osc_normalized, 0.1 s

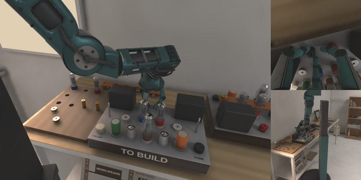R 271 -386 87, 0 0 -100, -94 -33 0, 33, tips 0 -28 154, 20 12 153, -20 12 152. Base. Camera -251 -203 497, 83 -19 -52, -21 -98 2

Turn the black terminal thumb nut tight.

[0.039, 0.018, -0.004, 0.000, 0.000, 0.000, 0.60, 0.000, 0.010, -0.003, 0.000, 0.000, 0.000, 0.000, 0.000, 0.000, 0.000, 0.000, 0.000]
